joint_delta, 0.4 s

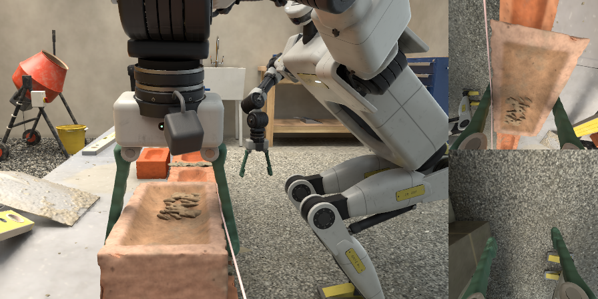R joints 68 94 -66 136 -52 -28 -157, 319 -484 395, 0 1 -100, -98 -17 0, 124. L joints -5 134 -7 44 -48 73 2, 618 776 690, 1 -15 -99, 100 0 1, 113. Torso joints 46. Camera 592 1157 878, -7 -97 -22, -100 7 1

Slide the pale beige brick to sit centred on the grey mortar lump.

R500502499500503501498500 L508503493508498501496511
